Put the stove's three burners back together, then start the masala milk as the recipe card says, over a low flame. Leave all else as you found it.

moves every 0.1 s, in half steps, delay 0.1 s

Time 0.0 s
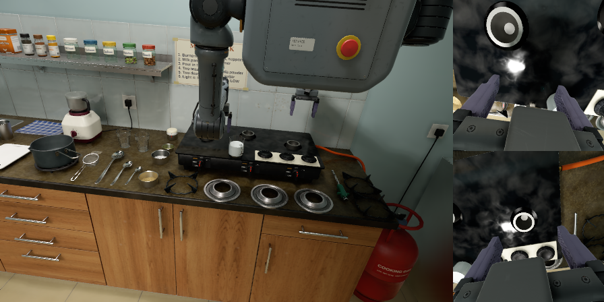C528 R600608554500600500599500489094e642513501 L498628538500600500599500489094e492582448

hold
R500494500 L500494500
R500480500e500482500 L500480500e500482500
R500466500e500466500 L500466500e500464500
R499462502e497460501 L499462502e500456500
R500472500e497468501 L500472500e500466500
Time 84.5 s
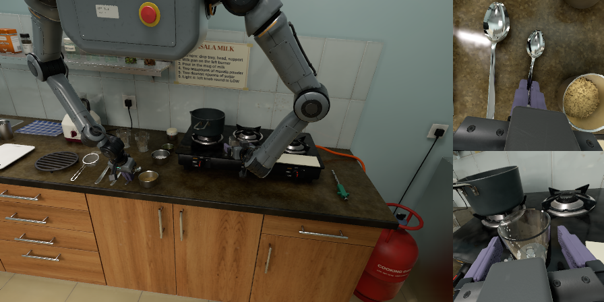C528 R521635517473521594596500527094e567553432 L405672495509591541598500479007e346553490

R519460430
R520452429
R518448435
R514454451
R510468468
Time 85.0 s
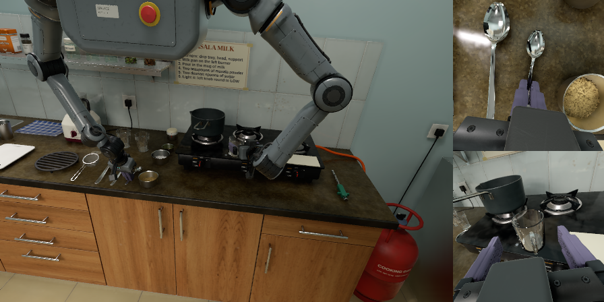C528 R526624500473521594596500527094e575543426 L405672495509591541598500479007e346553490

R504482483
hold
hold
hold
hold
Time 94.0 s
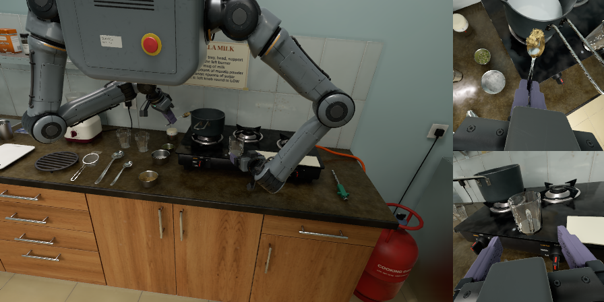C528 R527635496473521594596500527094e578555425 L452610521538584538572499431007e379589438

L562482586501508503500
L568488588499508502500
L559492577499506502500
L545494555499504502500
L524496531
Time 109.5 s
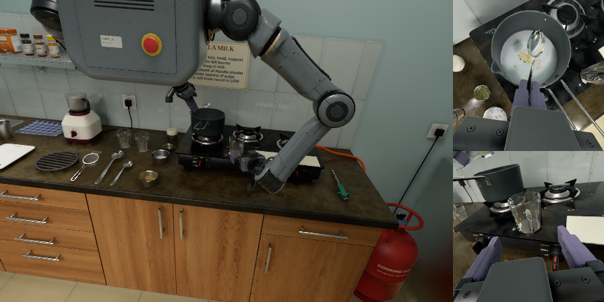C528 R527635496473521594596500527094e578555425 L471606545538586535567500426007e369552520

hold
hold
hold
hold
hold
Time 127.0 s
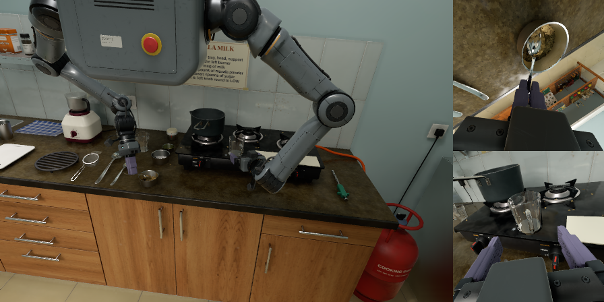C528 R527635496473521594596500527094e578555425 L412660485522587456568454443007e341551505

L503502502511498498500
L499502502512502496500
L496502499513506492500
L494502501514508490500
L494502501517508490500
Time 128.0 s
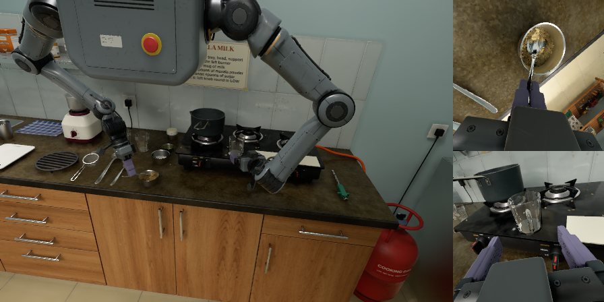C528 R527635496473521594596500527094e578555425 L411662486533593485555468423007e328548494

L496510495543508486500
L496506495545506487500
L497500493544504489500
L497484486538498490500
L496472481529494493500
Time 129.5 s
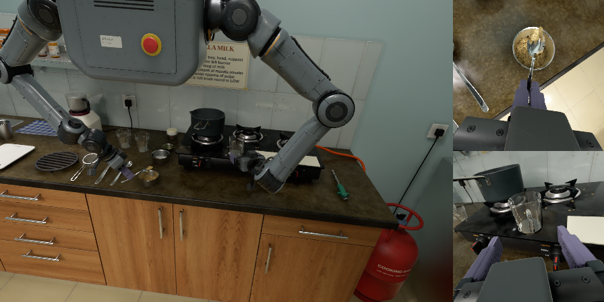C528 R527635496473521594596500527094e578555425 L413659478540588527572488431007e324555477

L530488467448440491500e506500512
L518484488447468485500e491474530
L505482503445482481500e485462536
L502480504440488478500e491466538
L499482509432492475500e500474542
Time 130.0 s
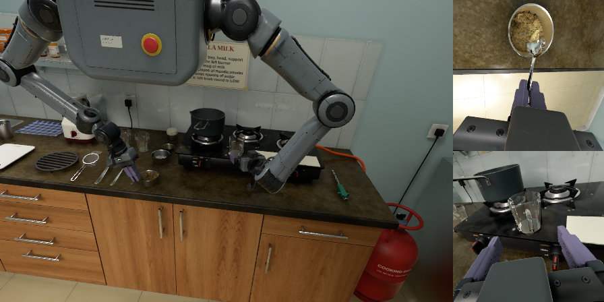C528 R527635496473521594596500527094e578555425 L421655470541591500591460487007e324554480

L496486517428492475500e512486542
L492494522438494477500
L494504520456498482500
L495512511477500491500
L497514505
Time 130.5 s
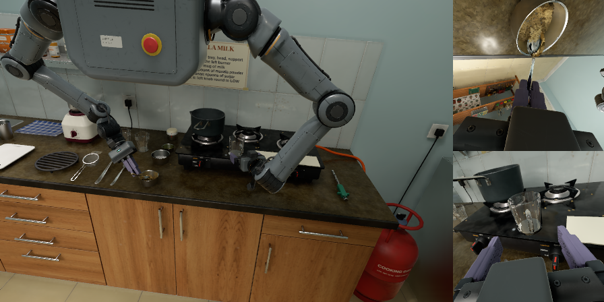C528 R527635496473521594596500527094e578555425 L420654475560567456580444522007e329553490

L497514501509502501500
L496514499520502502500
L496514499525502505500
L494512501524502507500
L496510502522502508500
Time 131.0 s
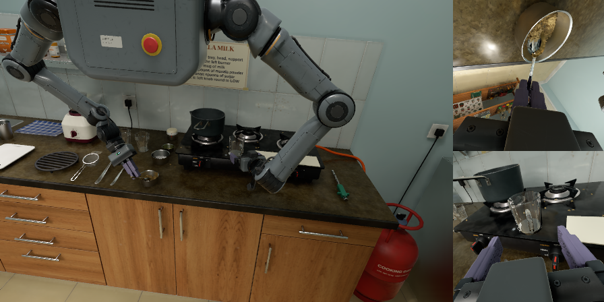C528 R527635496473521594596500527094e578555425 L419657475558573463581443514007e328553488

L498510503519502508500
L499510504518500510500
L501508506514498512500
L501506506513496514500
L505504506513494514500
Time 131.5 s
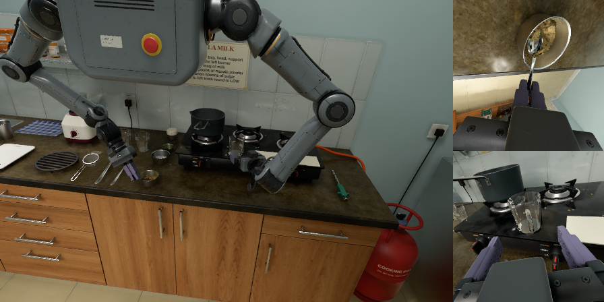C528 R527635496473521594596500527094e578555425 L419660476550583476586449504007e326553486

L505504506513494514500
L504504505511494512500
L501504503512500508500
L497502501515506503500
L494500498518506502500
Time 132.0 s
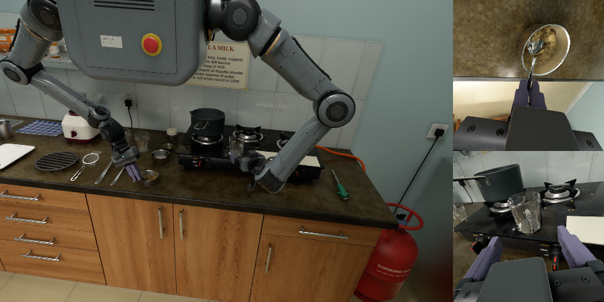C528 R527635496473521594596500527094e578555425 L420661477541590488591458502007e328555485

L492500497518506502500e493496493
L496500495522508503500
L498502499525510505500
L496506495529512508500
L496506495533512508500
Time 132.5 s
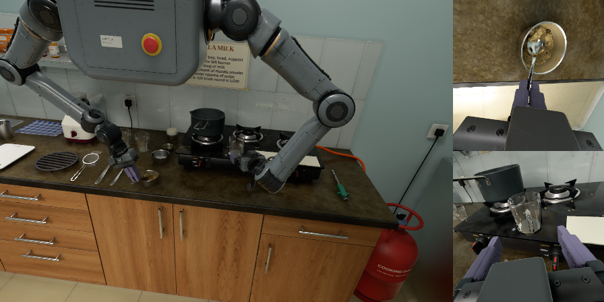C528 R527635496473521594596500527094e578555425 L418661477537593505592464485007e326556481

L495508497540512513500
L495510497544514518500e528542478
L495510497545516519500e541552480
L495504497544514521500e551558475
L496486492538514519500
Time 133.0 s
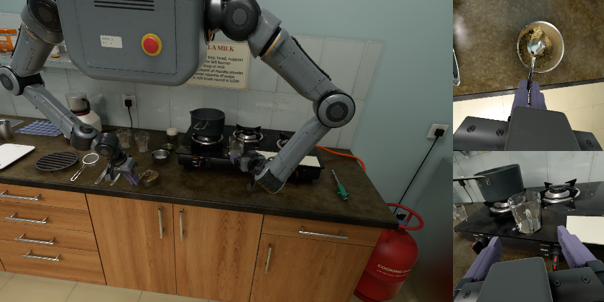C528 R527635496473521594596500527094e578555425 L417664476527590535592487463007e334567475

L500472490530514516500e533536467
L499478494518508510500e516522473
hold
L502498501503500499500
L502500501
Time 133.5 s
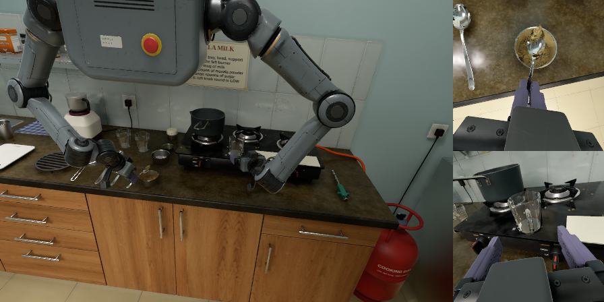C528 R527635496473521594596500527094e578555425 L416660474522585548589503455007e338572470

hold
hold
hold
L499484504502508497500
L500464510506516495500e468476500
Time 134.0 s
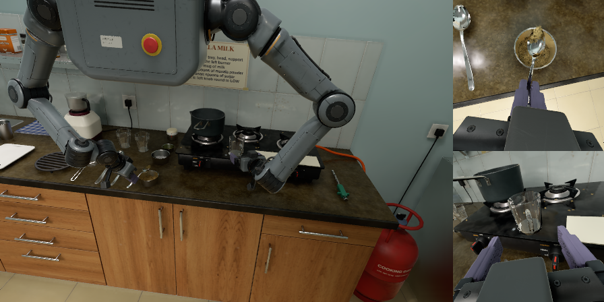C528 R527635496473521594596500527094e578555425 L417659474523584549589503454007e337571470

L507444522508520491500e457464499
L518428534510524490500
L532424549508522491500
L540430559505516493500
L546436561502510497500
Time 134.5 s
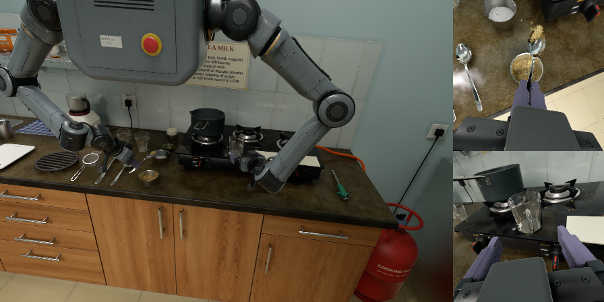C528 R527635496473521594596500527094e578555425 L422642483538579549578500438007e328561475

L547438562500508500500e504482547
L549442563499508502500e509480554
L550442566499506502500
L551442564498506499500
L550442561498508499500
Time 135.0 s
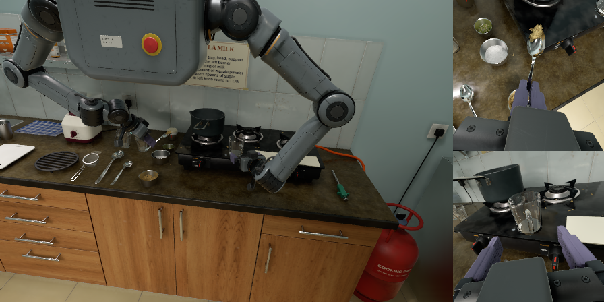C528 R527635496473521594596500527094e578555425 L433627499541579546574501433007e330557485

L545450555497506501500
L539458549497506501500
L537464545499506502500
L536468547498504503500
L541472553496504502500e558512547
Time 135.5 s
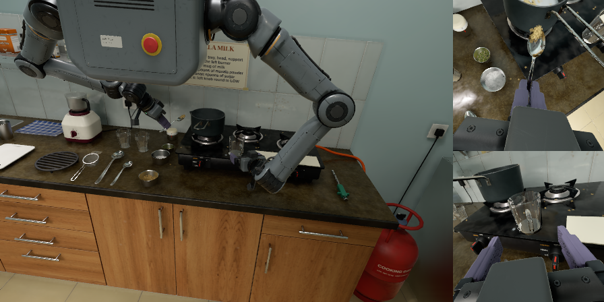C528 R527635496473521594596500527094e578555425 L447613515543579543570500429007e336553499

L546474561495504504500e574512555
L553480568495504507500e586510559
L558488571494502508500e591502558
L561492571493502507500e587494553
L559494570494502505500e580490546
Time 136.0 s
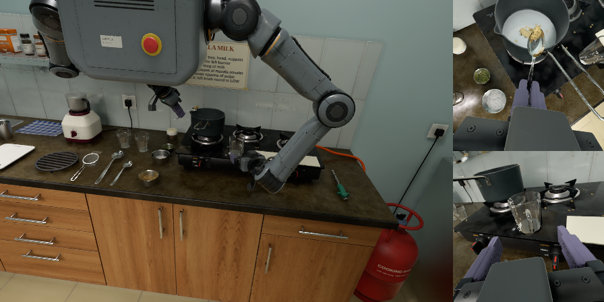C528 R527635496473521594596500527094e578555425 L461607534541583538568500427007e358554514

L550496558497502505500
L535496544497502505500
L520498524
hold
L500500500
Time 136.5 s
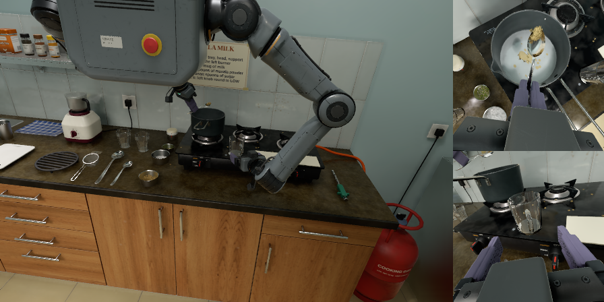C528 R527635496473521594596500527094e578555425 L471606545538586534567500426007e369552520

hold
hold
hold
L501502498491494492500
L506504495481488482500
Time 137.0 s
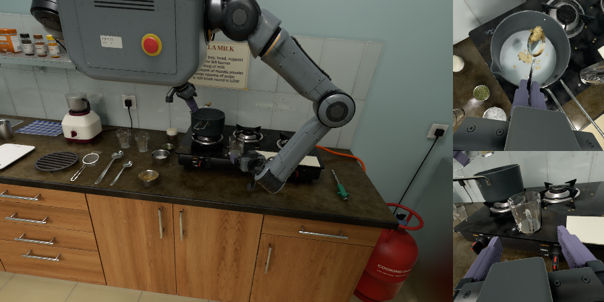C528 R527635496473521594596500527094e578555425 L471606545539586534567499426007e368552519

L511508491470482472500
L516508487463478465500
L518506488458476462500
L520502489457474461500
L518500491456472458500
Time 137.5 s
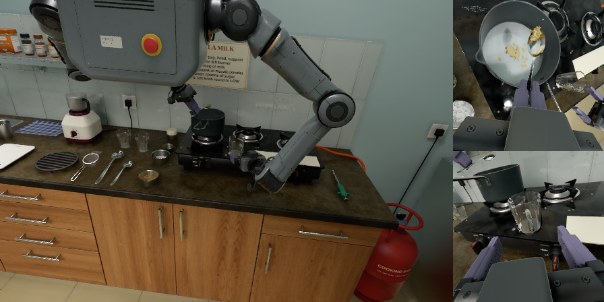C528 R527635496473521594596500527094e578555425 L474608543556581518574462444007e363558513

L518500491456472458500
L517498492457474461500e481528458
L517496497458474462500
L514494500460474460500
L514494497458474459500
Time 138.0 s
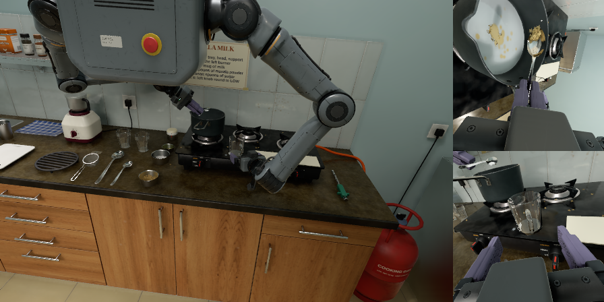C528 R527635496473521594596500527094e578555425 L479607541580560506560421488007e358567501

L513492502456472458500
L512492504455472459500
L508494506457474461500
L507492507460476463500
L504494508470480470500
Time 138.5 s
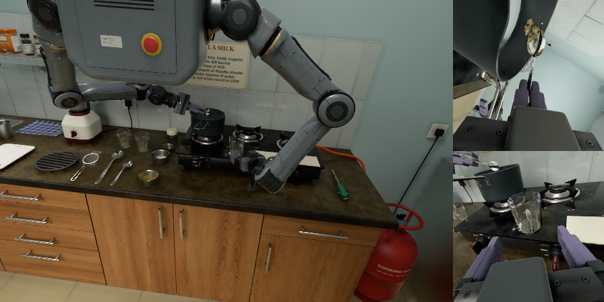C528 R527635496473521594596500527094e578555425 L483605542596525512519410539007e360579483

L503496507478484480500
L502498504488492489500
L498498499
L485484490504502505500
L469472478507504515500
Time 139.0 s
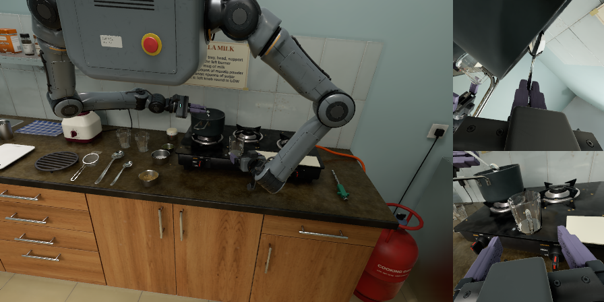C528 R527635496473521594596500527094e578555425 L483604543597514518503415553007e361581479

L449468465512506525500e431470501
L434472452518510534500
L429488444522514539500
L430506442524514543500
L432520444524514546500
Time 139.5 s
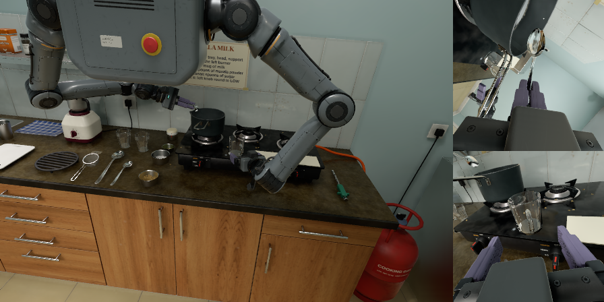C528 R527635496473521594596500528094e578555425 L469598532592537514528413540007e344573478

L429530444523514547500
L427546447522514546500
L425564451523514545500
L424578455522514542500
L422586458520512541500
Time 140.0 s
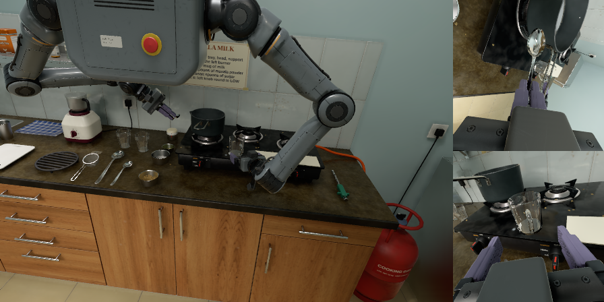C528 R527635496473521594596500528094e578555425 L449608517571569516567428515007e330563476

L421590460520512541500
L421590460522512542500
L422588461522510542500e480488459
L422586461520510541500e483490461
L424584462522512539500e488498460
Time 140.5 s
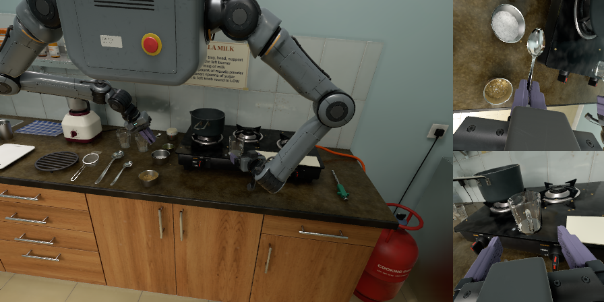C528 R527635496473521594596500528094e578555425 L427632506542587525591458494007e323559466

L426582463520512538500e499506463
L427584465520510538500e513518470
L436586470519508532500e525530478
L456588479513506523500e532538485
L481586492506502512500
